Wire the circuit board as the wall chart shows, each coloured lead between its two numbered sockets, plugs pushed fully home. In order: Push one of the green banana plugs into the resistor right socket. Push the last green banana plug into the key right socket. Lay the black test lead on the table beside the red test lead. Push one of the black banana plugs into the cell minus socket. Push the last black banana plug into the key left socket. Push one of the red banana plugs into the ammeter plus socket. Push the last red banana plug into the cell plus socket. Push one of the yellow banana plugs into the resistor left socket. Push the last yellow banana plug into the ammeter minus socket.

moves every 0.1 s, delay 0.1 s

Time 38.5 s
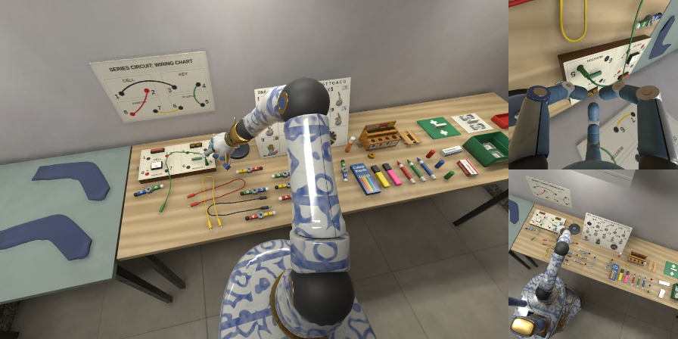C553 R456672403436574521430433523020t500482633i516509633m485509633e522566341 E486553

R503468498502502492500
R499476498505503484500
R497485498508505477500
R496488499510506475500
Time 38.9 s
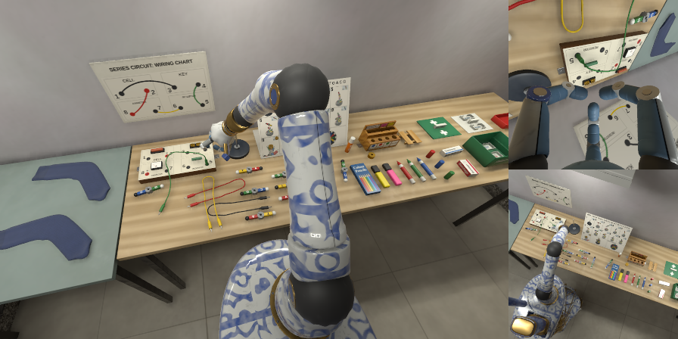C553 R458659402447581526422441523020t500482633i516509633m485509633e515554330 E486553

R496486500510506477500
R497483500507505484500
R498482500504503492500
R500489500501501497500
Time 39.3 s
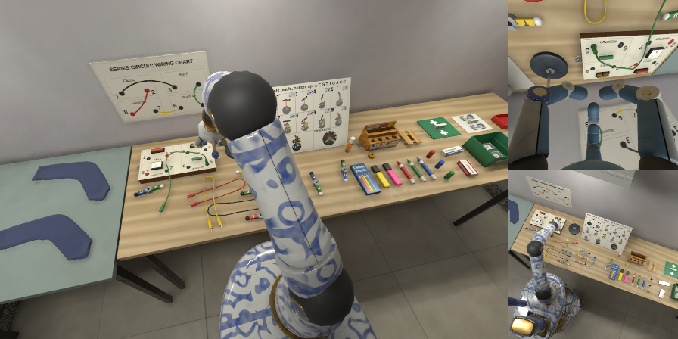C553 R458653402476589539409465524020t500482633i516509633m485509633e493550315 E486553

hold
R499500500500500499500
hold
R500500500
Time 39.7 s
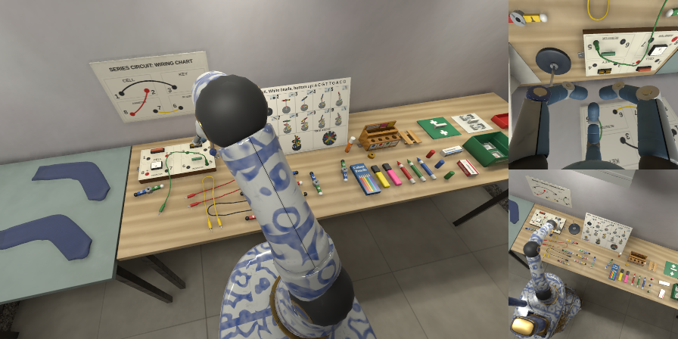C553 R458651402479589540409467524020t500482633i516509633m485509633e491549312 E486553

B501501500
B506507500
B515518500
B524530500
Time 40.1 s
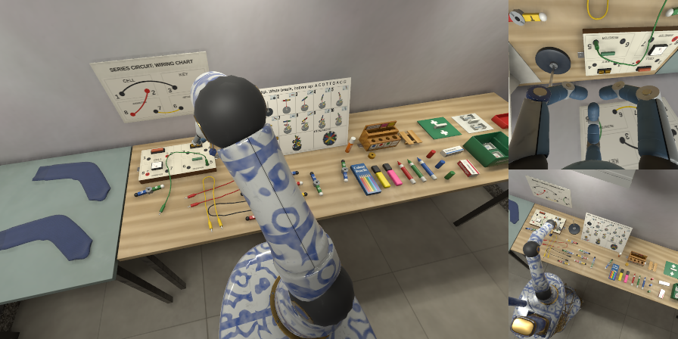C553 R458650402479589540409467524020t500482633i516509633m485509633e490549312 E486553

B530536500
B530536500
B525530500
B516520500
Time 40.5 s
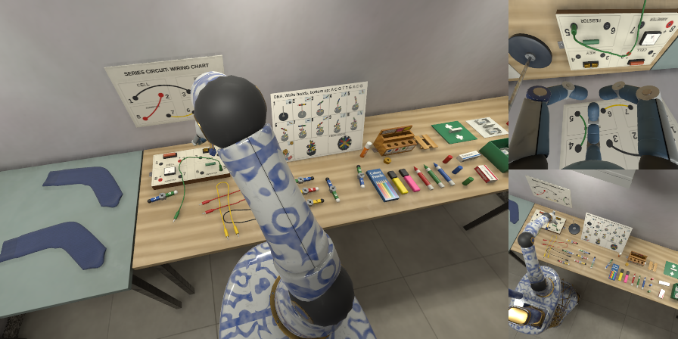C553 R458651402479589540409468524020t500482633i516509633m485509633e491549312 E486553

hold
hold
hold
hold
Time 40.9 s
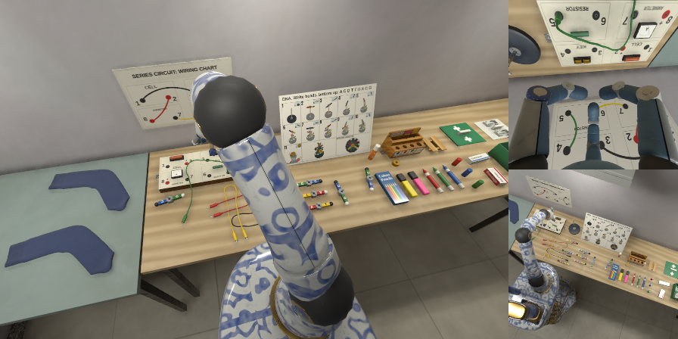C553 R458651402479589540409467524020t500482633i516509633m485509633e491549312 E486553

hold
hold
R498492496499501500500
R495487490497503501500
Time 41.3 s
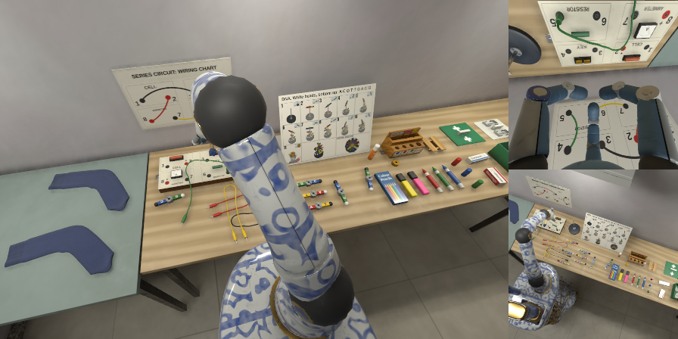C553 R458651402479589540409467524020t500482633i516509633m485509633e491549312 E486553

R489496479492508502500
R483510470485513503500
R480516466481518504500
R481517466479522504500
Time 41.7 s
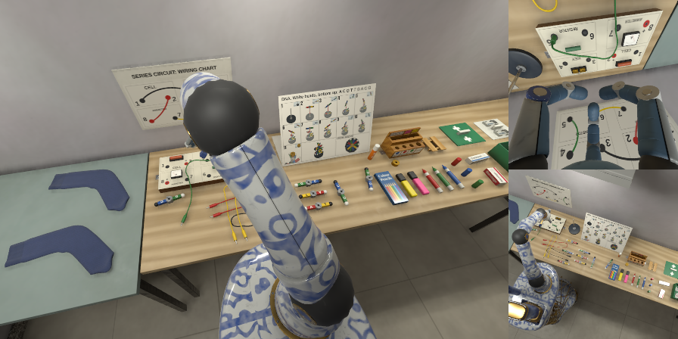C553 R454650393480593531413469539020t500482633i516509633m485509633e487549308 E486553

R482516467479523503500
R482515469479523502500
R484515471479524500500
R485515472479524499500
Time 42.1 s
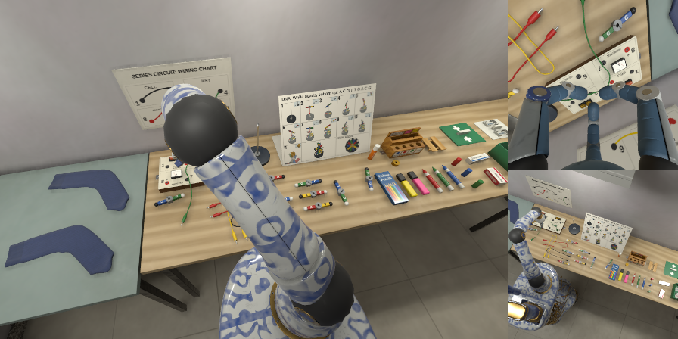C553 R445657378483598508434482573020t500482633i516509633m485509633e480554308 E486553

R485516473479523497500
R485517475478522495500
R486520476477521492500
R487523478477520491500
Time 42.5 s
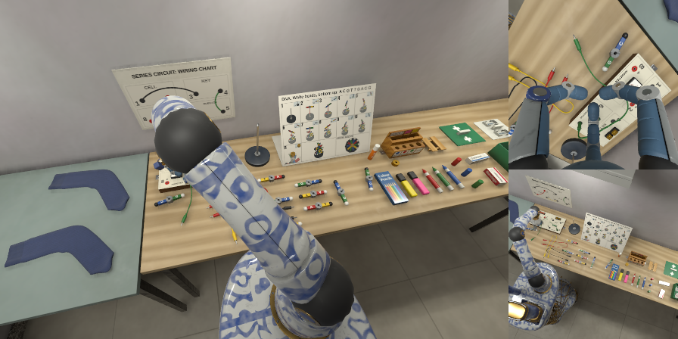C553 R439664366486597482464511593020t500482633i516509633m485509633e474562311 E486553

R488528479477519490500e485543519
R490532480478518489500
R492537483482516489500
R496538488486512491500
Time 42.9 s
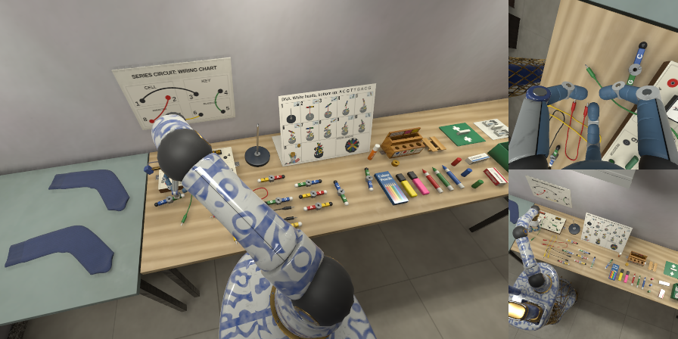C553 R434675356492588454495546589020t500482633i516509633m485509633e467581319 E486553

R498532492492507495500
R499522495
R500511497
hold
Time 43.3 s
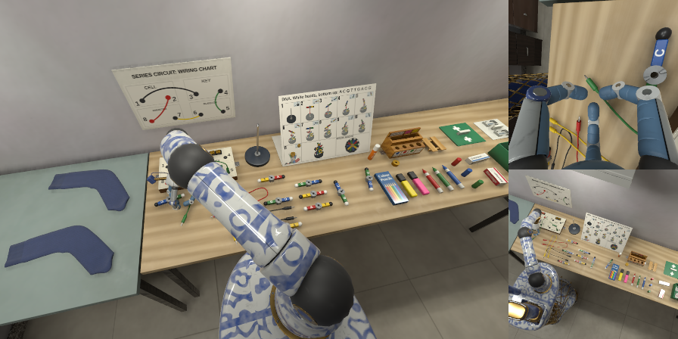C553 R432689351494582443510557581020t500482633i516509633m485509633e466595324 E486553

hold
R500500500
R501501499
R504506495
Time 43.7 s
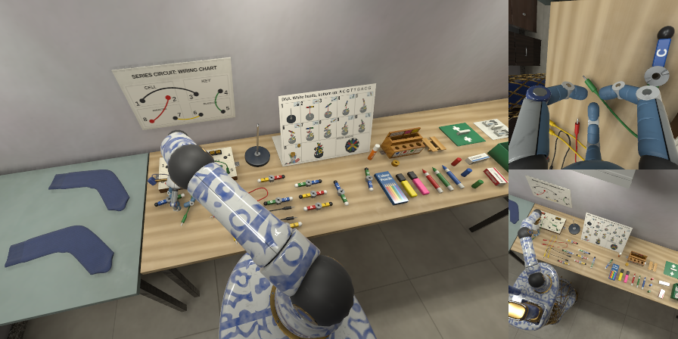C553 R432690351493582443510557581020t500482633i516509633m485509633e466595324 E486553

R506511490500501500500
R506516489
R504518492
R502516496
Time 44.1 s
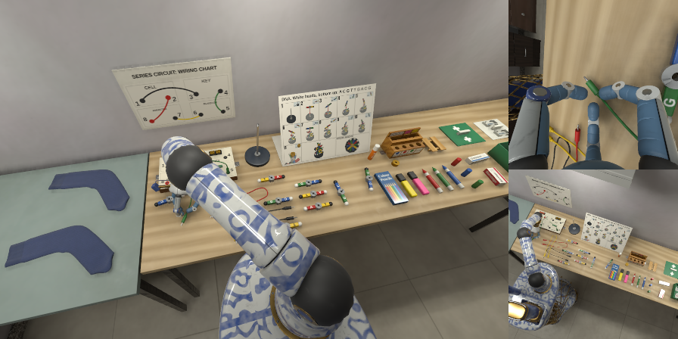C553 R434695347493582443511557581020t500482633i516509633m485509633e465594324 E486553

R501512498500501500500
R501507500
hold
hold
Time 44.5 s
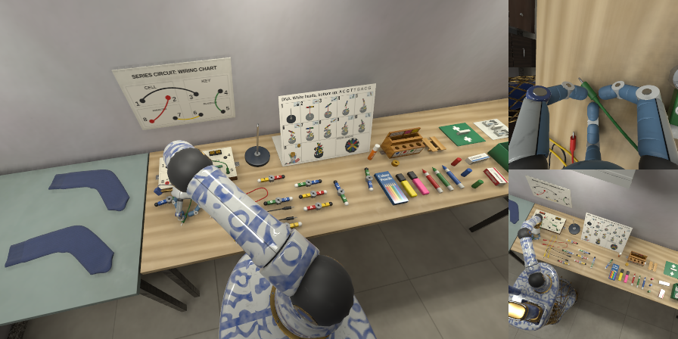C553 R435699347492582443511557581019t500482633i516508632m485508632e465597324 E486553

Rt500504500i497500500m502499500
Rt500506500i495499500m504498500
hold
Rt500499500i495498500m505498500
Rt500498500i496498500m505498500
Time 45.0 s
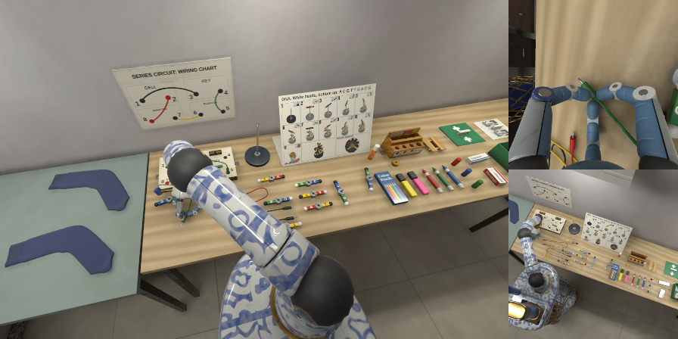C553 R435699347492582444511557581010t500487633i512507632m488506633e465597324 E486553

Ri496498500
Ri495498500m505498500
Rt500502499i498500498m502499498
Rt500503498i497499497m503499497
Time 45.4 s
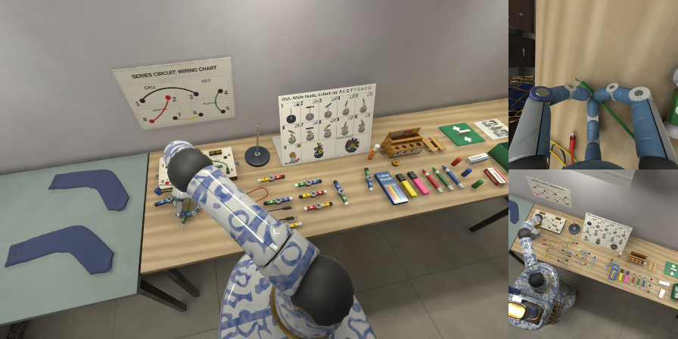C553 R435700347492582443511557581007t500485633i509504634m491504634e465597324 E486553

Rt500504499i496499497m504498497
Rt500503499
hold
hold
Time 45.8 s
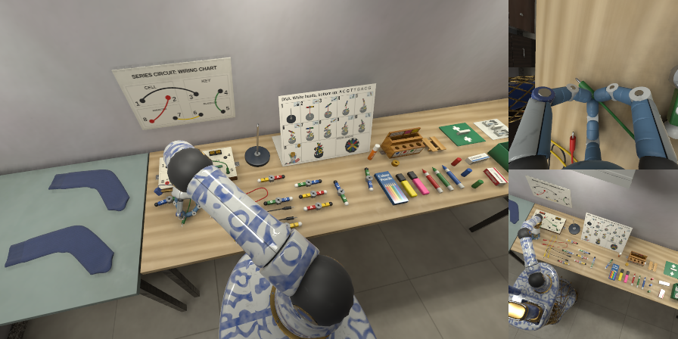C553 R435700347492582443511557581004t500489631i509505633m491504633e465597324 E486553

R500501500
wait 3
R500498499
R500493499
R500489500
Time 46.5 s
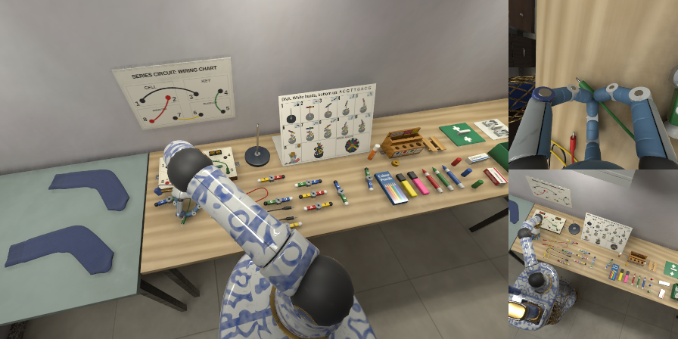C553 R435699347492582443511557581004t500489631i509504633m491504633e465597324 E486553

R500487500
R500486500e498492495
R500484500
R501485500
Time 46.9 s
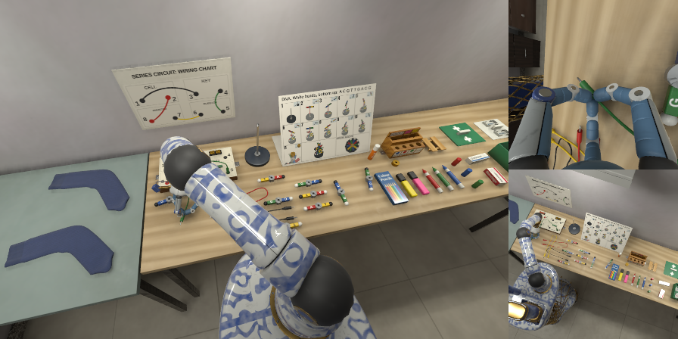C553 R435693347492582443511557581004t500489631i509504633m491504633e465593323 E486553

R501487500
R500492500
hold
hold
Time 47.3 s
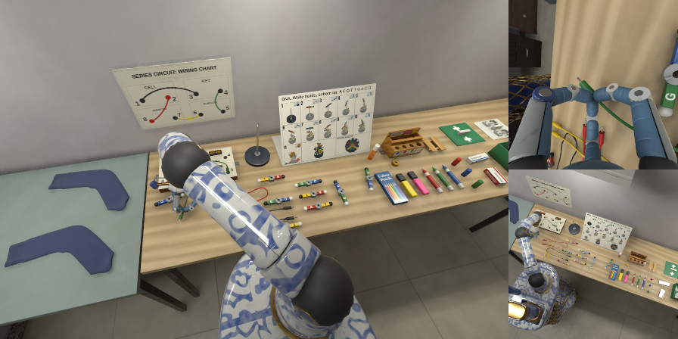C553 R435689347492582443511557581004t500489631i509504633m491504633e465589321 E486553

hold
R500488501500499501500
R501476503502498502500
R505465509507496506500
R509459516512493510500
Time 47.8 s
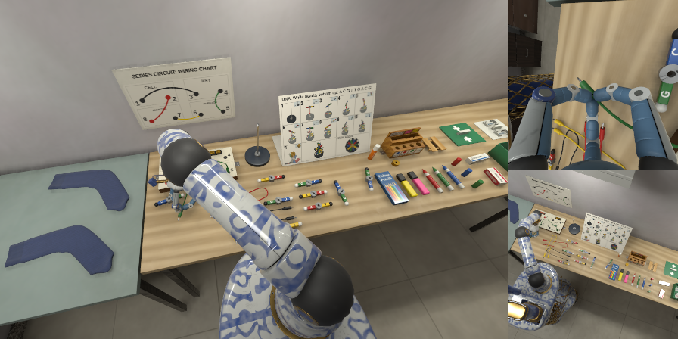C553 R435682348491583445508555583004t500489631i509504633m491504633e467581319 E486553

R513459523517491513500
R515463527521490514500e519455482
R515466528524489512500
R513469526525488510500
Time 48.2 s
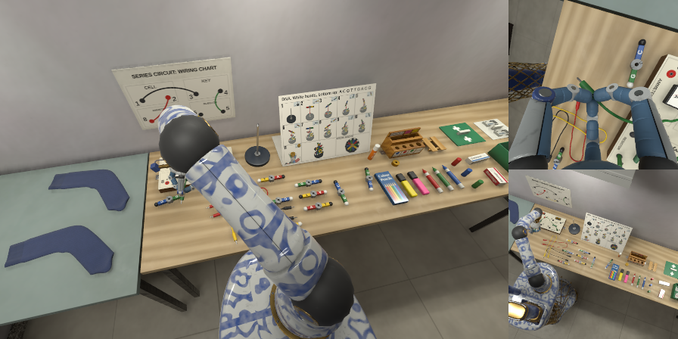C553 R440668357481591464490535593004t500489631i509504633m491504633e473566315 E486553

R514472527525487509500
R516476530524486507500
R518480535523484505500
R520484541522482505500
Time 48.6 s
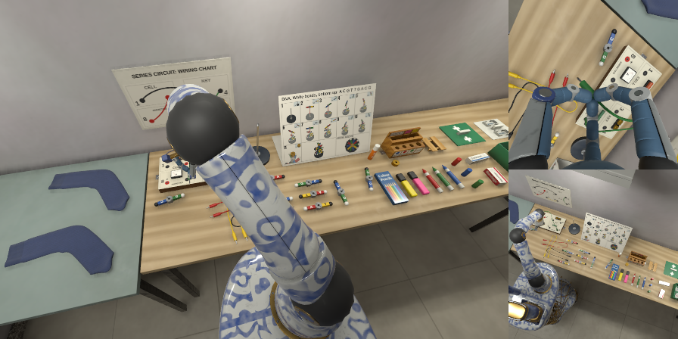C553 R446656370472596494469497595004t500489631i509504633m491504633e483552308 E486553

R522490545519481505500
R523497548517480505500
R523505547515481507500e521510531
R523513546515482508500
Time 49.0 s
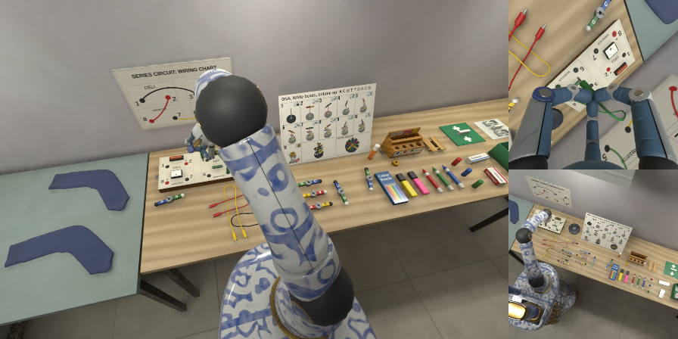C553 R455651389463592513446468578004t500489631i509504633m491503633e492550314 E486553

R521522542517483509500m505499497
R520530538518485509500
R517535531517489508500
R513538524515492506500e526528530
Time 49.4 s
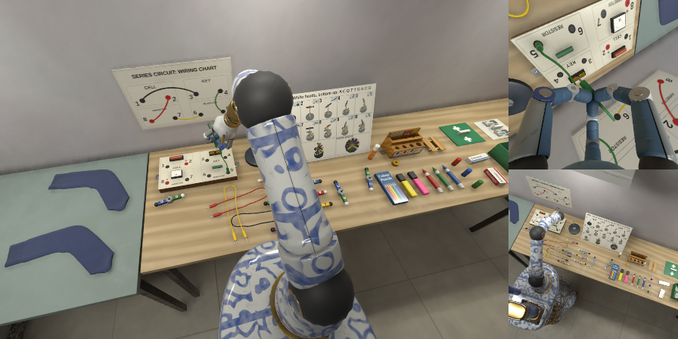C553 R464660408448582523434445551004t500489631i509504633m491504633e504558330 E486553

R507533514511495503500
R503527506507497502500
R501521502
R500517501
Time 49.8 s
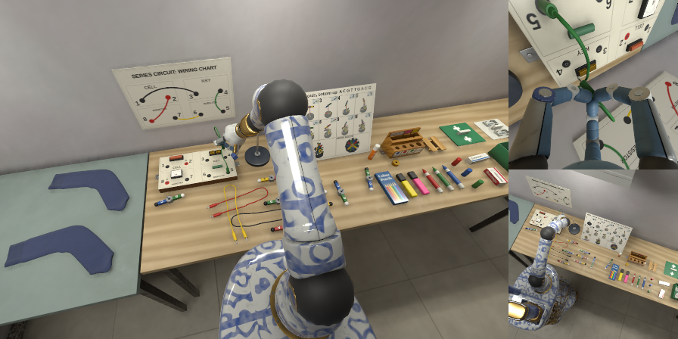C553 R467674416441575531434433535004t500489631i509504633m491504633e512568340 E486553

R499509500
hold
R500500499
hold
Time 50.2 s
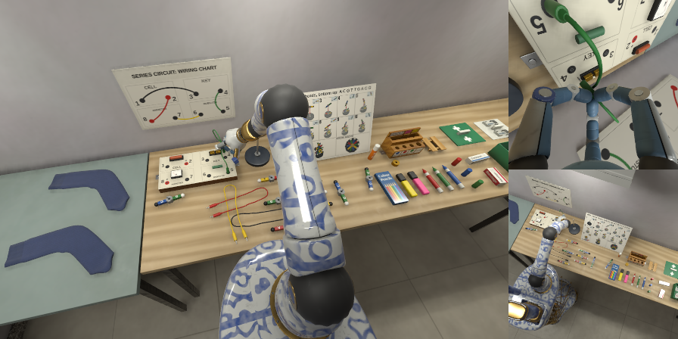C553 R467678416441574531434433534004t500489631i509504633m491504633e513571342 E486553

hold
hold
R500508500
R500515501
R501515501
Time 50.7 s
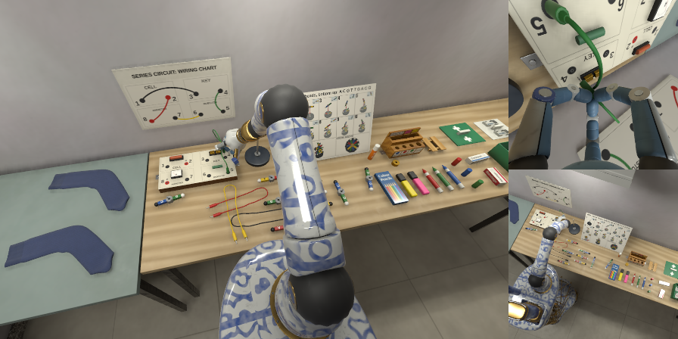C553 R467679416441574531434433534004t500489631i509504633m491504633e513572343 E486553

R502510499
R501505499
hold
hold
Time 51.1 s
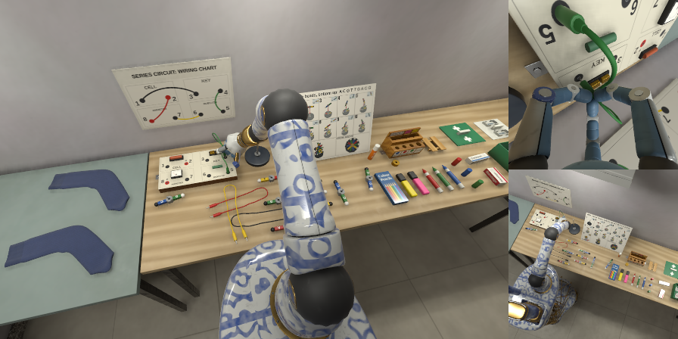C553 R467684416441574532434433534004t500489631i509505633m491504633e514576345 E486553

hold
R502503497t500502499i493497495m507497495
R504505495t500503499i492496495
R503508497m508496494
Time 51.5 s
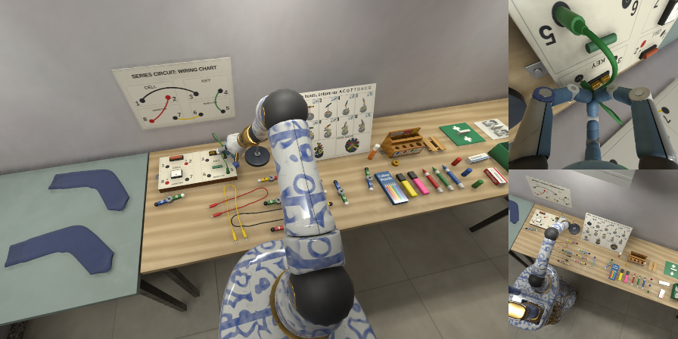C553 R468684416441574532434433534004t500490631i509505633m491504633e514576345 E486553

R501510499
R500511500t500501500
R500512500
R499510500
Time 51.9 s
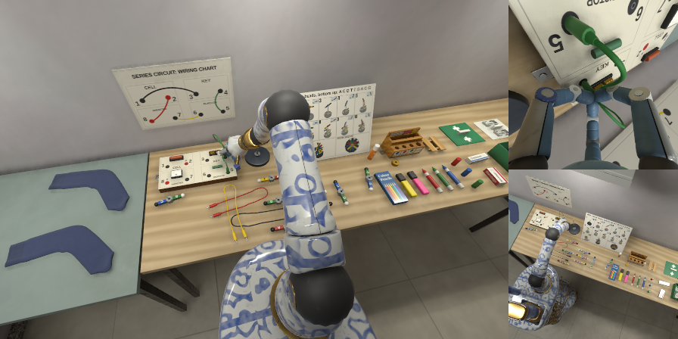C553 R468687415440574532435432534002t500492630i509505632m491504633e515577346 E486553

R500507500
R500504500
R501500500
R501498499
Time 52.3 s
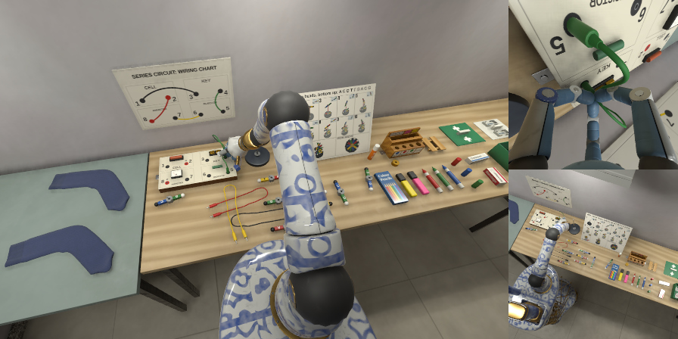C553 R468687415440574532435433534002t500493630i509505632m491505632e515577346 E486553

R501496500
Rt500501500i492496495m509496495
Rm509497494
Rt500502499i491497494m509497494
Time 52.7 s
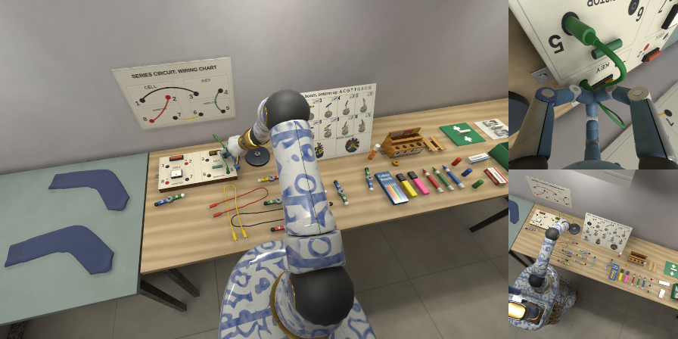C553 R468686415441574531434433534001t500492630i509503633m491503633e515576345 E486553

hold
R500500500m510497494
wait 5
Rt500500499i493498495m507498495
R500499499t500496501i499502498m501502498
Rt500491502i505505499m495506499
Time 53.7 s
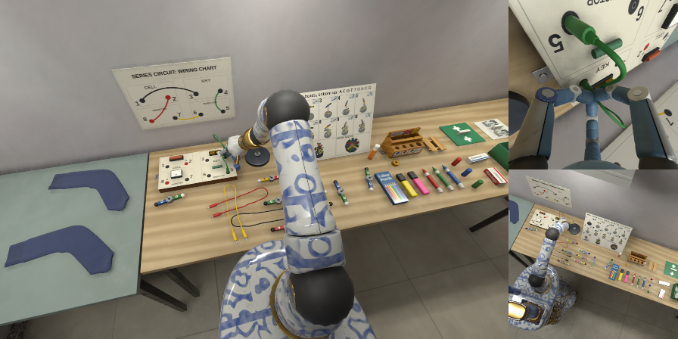C553 R468686415441574532434433534001t500492631i509503633m491503633e515576345 E486553

Rt500491502i507506499m493506499
Ri507506500m493506500
Ri504503501m496503501
hold
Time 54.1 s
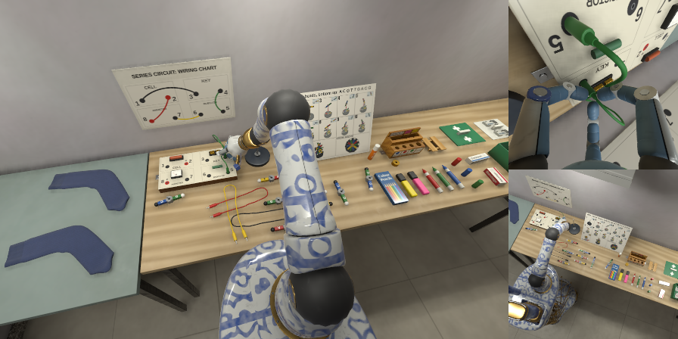C553 R468686415441574532434433534019t500482632i515509632m485509632e515576345 E486553

hold
R501499500i500499500
R502498500m500499500
R504493498
R508487496
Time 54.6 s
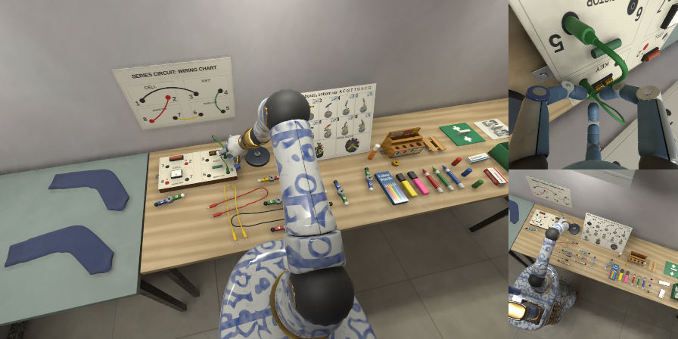C553 R469686415441574532434433534020t500482633i516509633m484509633e515576345 E486553

R512478494
R514471493
R512467493
R509466495
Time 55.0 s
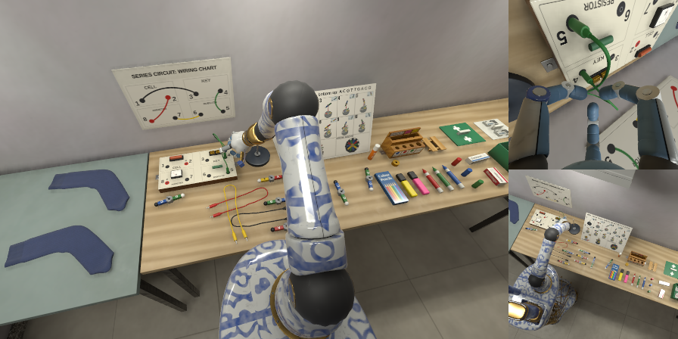C553 R473677412441574532434433534020t500482633i516509633m484509633e518568341 E486553

R506464497
R505460497
R503455496500500497500
R502452494501501494500
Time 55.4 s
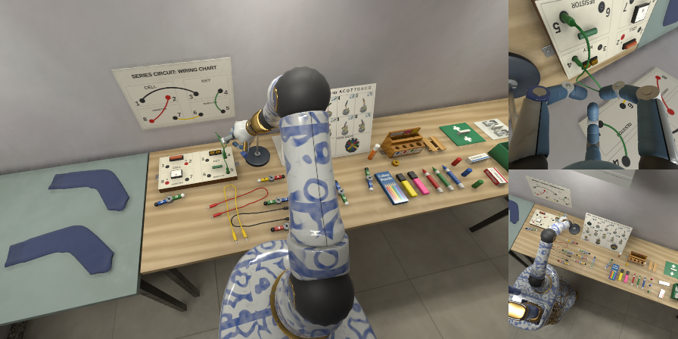C553 R477661410441574532434433534020t500482633i516509633m484509633e519557333 E486553

R501448491501502491500
R502443489501503488500
R502439488502503485500
R502439487502503485500
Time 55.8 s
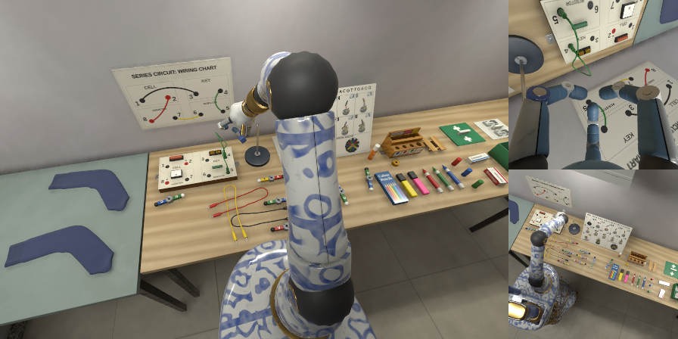C553 R478639407452581534427441536020t500482633i516509633m484509633e514544317 E486553

R503438488501503487500
R503440488501502490500
R503439488501501491500e500489472
R503440487500501492500
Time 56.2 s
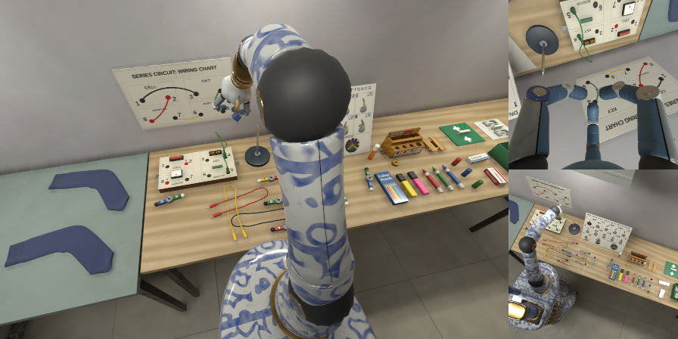C553 R480613401469587538419455538020t500482633i516509633m484509633e512535300 E486553

R503441488500502493500
R503441489500502493500
R503444489500501493500
R502451490500501494500
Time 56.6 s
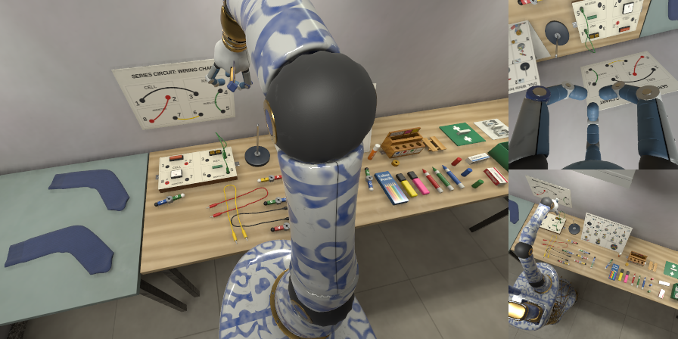C553 R482587396480590539416464539020t500482633i516509633m484509633e513532292 E486553

R501461492
R501473494500500498500
R500485497
R500494499
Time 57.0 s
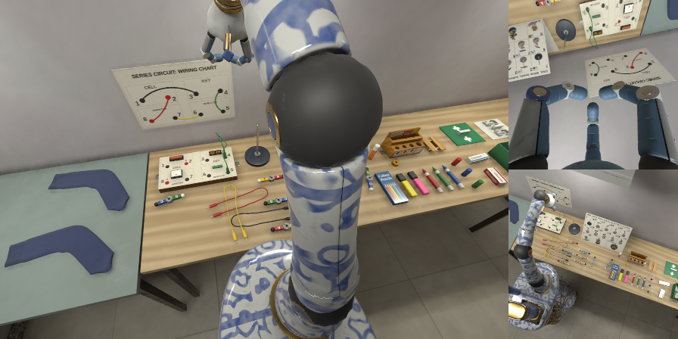C553 R483569392486591539414469540020t500482632i516509633m484509633e514532291 E486553

hold
hold
hold
B499503500
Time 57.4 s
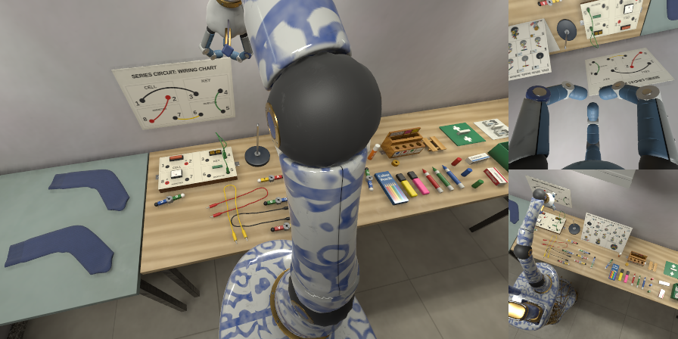C553 R484568392486591539414469540020t500482632i516509633m484509633e514532291 E486553

B497510500
B495519500
B492527500
B490533500
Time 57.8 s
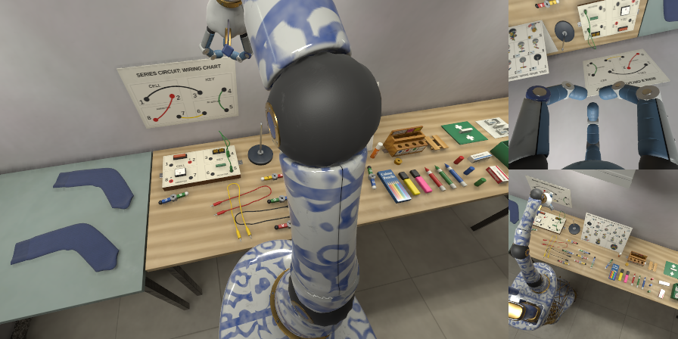C553 R483568392485591539414469540020t500482632i516509633m484509633e515532292 E486553

B489537500
B489538499
B490537499
R500500500 B491533500
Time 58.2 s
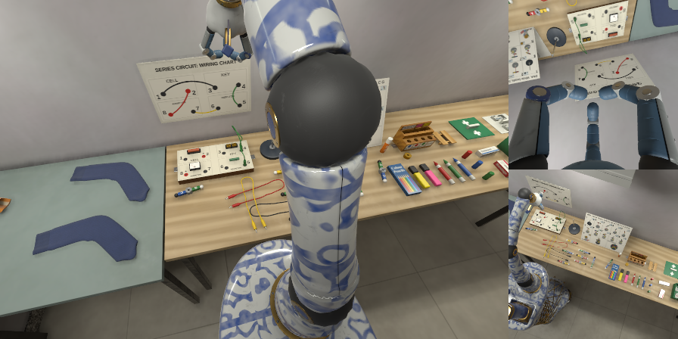C553 R483568392486591539414469540020t500482632i516509633m484509633e516532292 E486553

B492528500
B494521500
B496512500
hold
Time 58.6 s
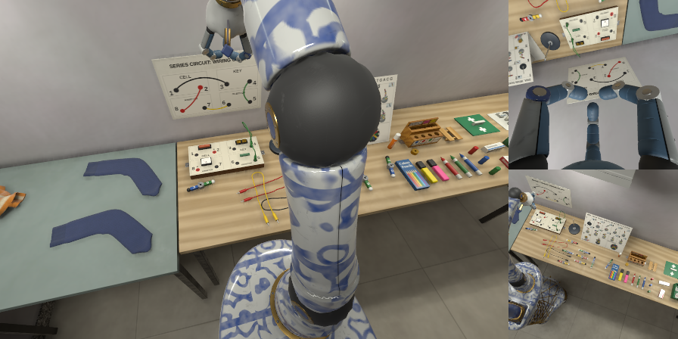C553 R483568392486591539414469540020t500482632i516509633m484509633e515532292 E486553

hold
hold
hold
hold
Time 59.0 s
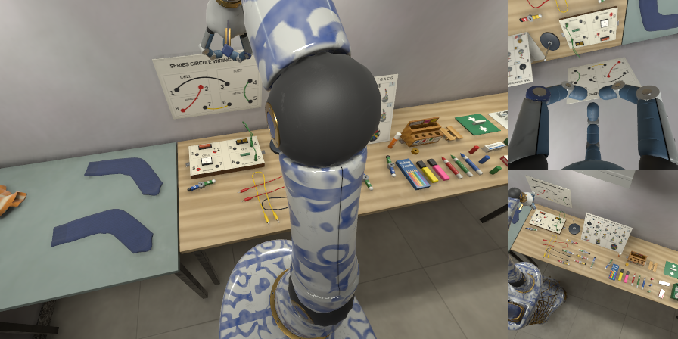C553 R483569392486591539414469540020t500482632i516509633m484509633e514532291 E486553

hold
R505497499t500498500i501501500m499501500
R512497497499501500500t500496500i503502500m497502500
R522513495498504501500
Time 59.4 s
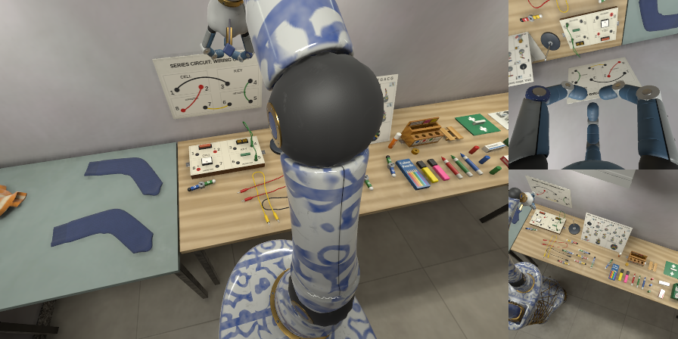C553 R485568391486591539414469540021t500481633i516509633m484509633e514532291 E486553

R530532494497506501500
R536543493496508501500
R540548492495509501500
R540550491495511501500
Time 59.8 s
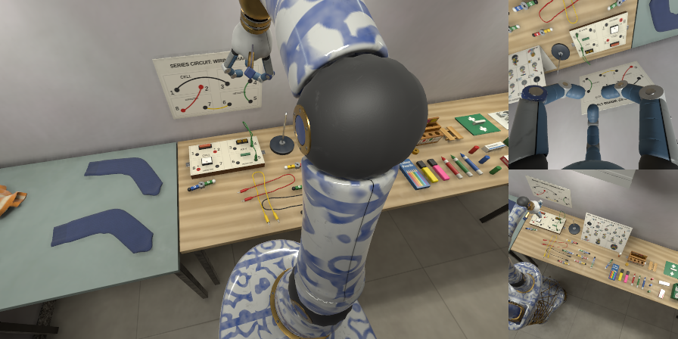C553 R498582388488592536419470550027t500478632i519511633m481510633e519530287 E486553

R539549491497512500500
R539549491498513500500
R539548491499514500500
R539549491500515500500
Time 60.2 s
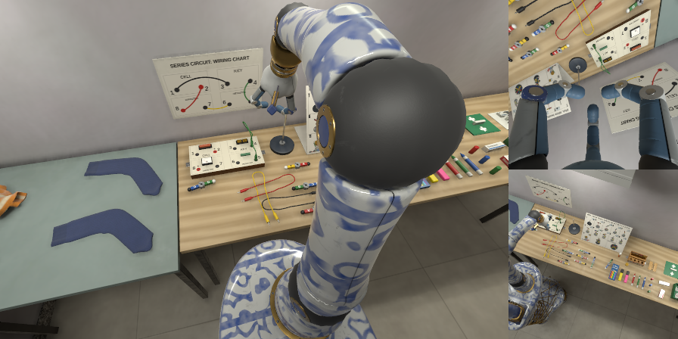C553 R515604384493594534430471565027t500478632i519511633m481511633e523529284 E486553

R540549491499515500500
R540549491496514501500
R539549492494514502500
R540550493491514502500
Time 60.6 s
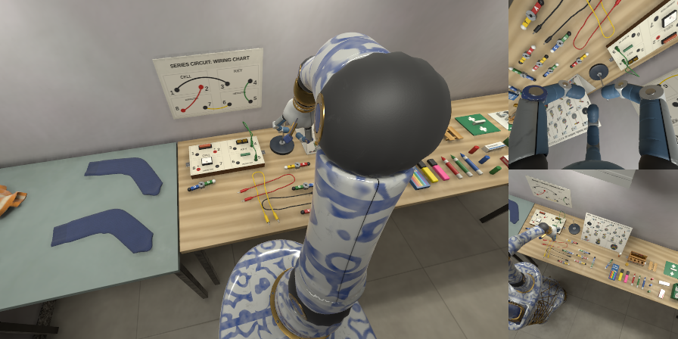C553 R533626380498595531446473580027t500478632i519511633m481511633e523530287 E486553

R540549493488514502500
R539549493486513502500e492521551
R538550493486512502500
R534554493488511501500
